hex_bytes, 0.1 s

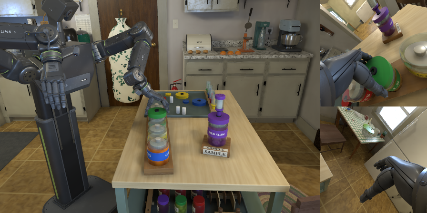R -313 262 687, 0 100 0, 32 0 -95, 81, tips 13 -10 103, 18 89 104, 3 90 105, -11 90 102, -24 88 86. L -25 458 1004, 0 100 0, -98 0 -19, 81, tips 13 13 102, 18 -91 103, 4 -86 105, -10 -85 102, -24 -84 88. Base. Camera 1447, -1 39 92, 100 2 0

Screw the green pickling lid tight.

8008008008008008000008008008008008008008008008008008008008008008008068038008008008001DB80076980B80385481180181E80A800800800800800800800800800
